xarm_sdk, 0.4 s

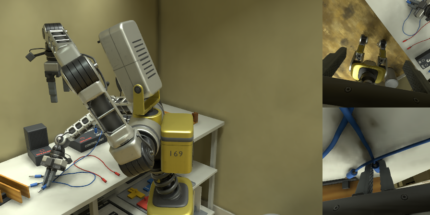R 534 -174 816, 20 64 -74, -95 30 0, 14. L 341 18 1321, 0 0 -100, 0 -100 0, 110. Base. Camera -96 1096 1688, 7 -93 -35, -100 -8 0
right.set_servo_cartesian([534.5, -174.2, 815.6, -179.9, 42.0, -107.6])
right.set_gripper_position(104)
left.set_servo_cartesian([341.1, 17.9, 1321.4, 180.0, 0.0, 0.0])
left.set_gripper_position(850)
base.move(0.0, 0.0, 0.0)

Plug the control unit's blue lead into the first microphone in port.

right.set_servo_cartesian([532.2, -194.3, 859.6, -180.2, 34.2, -105.0])
right.set_gripper_position(3)
left.set_servo_cartesian([341.2, 17.8, 1321.4, 180.0, 0.0, 0.0])
base.move(-0.1, 0.0, 0.0)
